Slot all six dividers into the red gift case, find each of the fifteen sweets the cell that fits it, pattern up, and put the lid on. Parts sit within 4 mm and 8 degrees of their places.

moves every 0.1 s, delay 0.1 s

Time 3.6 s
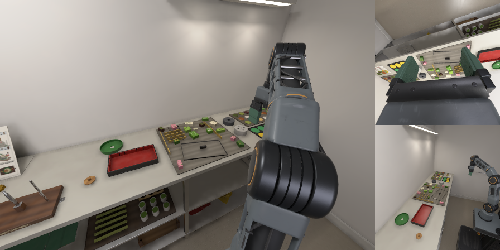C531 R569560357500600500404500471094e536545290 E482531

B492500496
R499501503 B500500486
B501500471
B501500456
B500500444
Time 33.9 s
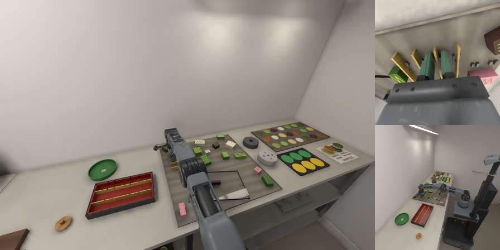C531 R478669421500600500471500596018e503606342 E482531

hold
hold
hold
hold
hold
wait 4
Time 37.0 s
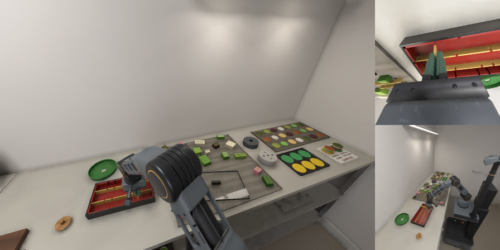C531 R440659356499600504403500475002e491562304 E482531

hold
hold
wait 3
R500502500
R500505500
R500506500
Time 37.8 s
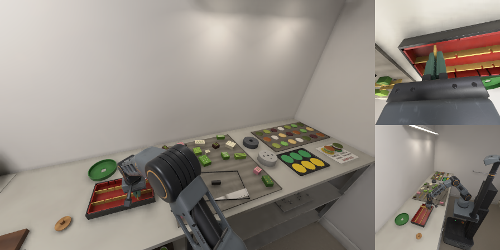C531 R440660356499600504403500475002e490562304 E482531

R500506500
hold
R501502499
R501501499498500499500
R500502500496500499500
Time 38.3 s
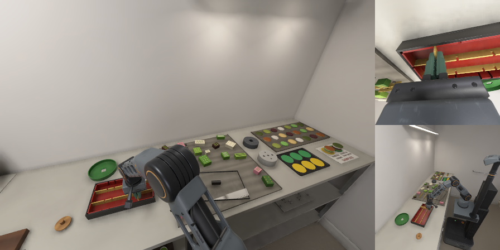C531 R440663356499600504403500475002e490563305 E482531

R499504501
R500506501
R500507500
R500508500
R500508500499500500500
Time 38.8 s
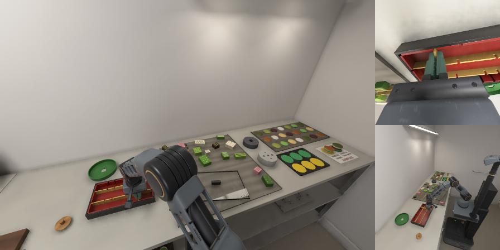C531 R440665356500600500403500475002e489565307 E482531

R500507500
R500507500
R500507500
hold
hold
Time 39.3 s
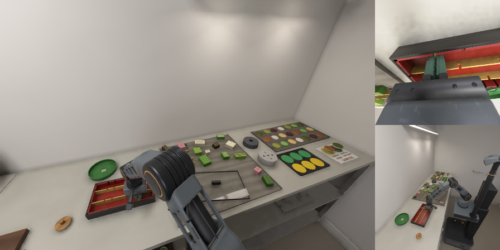C531 R440669356500600500403500475002e488567308 E482531

hold
hold
hold
R500501500500500500510
hold
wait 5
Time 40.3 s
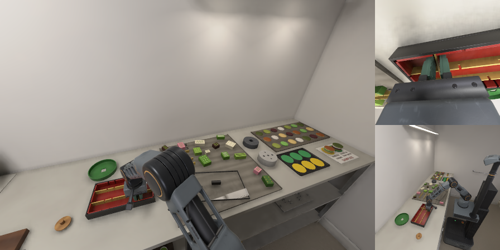C531 R440669356500600500403500475012e487567308 E482531

hold
R501492500
R501484501
R505477505500498500500
R512475512500495500503
R524481525500486500500
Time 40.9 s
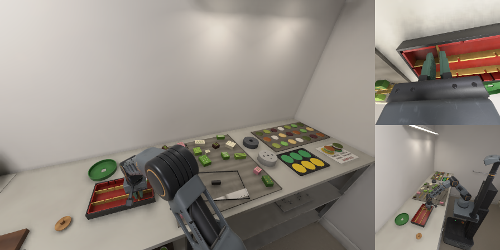C531 R441662357500600500404500473012e490564307 E482531

R535490536500476499506
R541497543501469499500
R543498545501466500503
R543498545500466500500
R543498545500466500503
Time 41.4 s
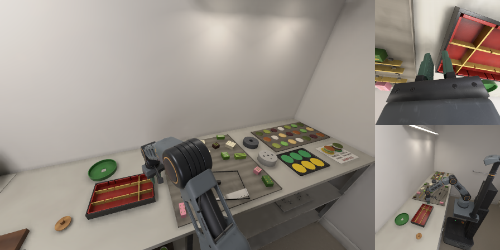C531 R461658376500600500427500432021e498564313 E482531

R543499545501466499500
R543498545501465500503
R543498545500465500500
R543498545500466500500
R543499544501466499500
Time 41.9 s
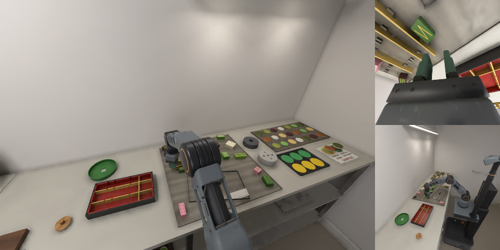C531 R484657399500600499479499402027e507570324 E482531

R541499542501467499504
R535500537501472500500
R528502530501478500500
R519506519501487500500
R510508511
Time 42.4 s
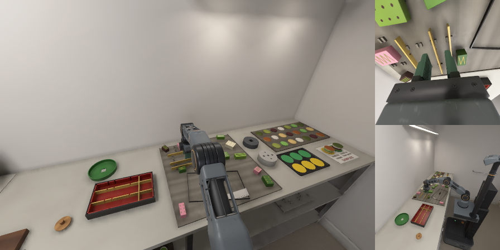C531 R502657417500600500528500404031e515583336 E482531

R504506505500499500500
hold
hold
hold
hold
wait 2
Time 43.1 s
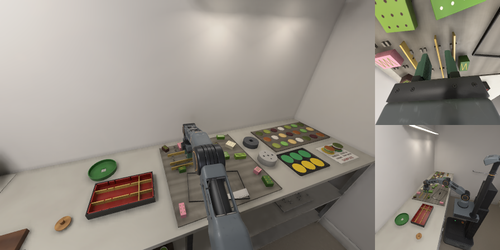C531 R504659419500600500529500404031e516586338 E482531

R501508500500500500490
R502515500500500500486
R502519500
R501517501500501500500
R500515500
R500512500
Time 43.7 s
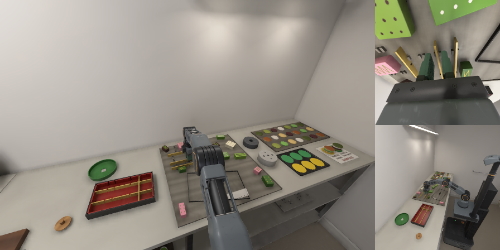C531 R505666419500600500529500404017e516589339 E482531

R500507500
hold
hold
R500499500500500500482
hold
R500500500
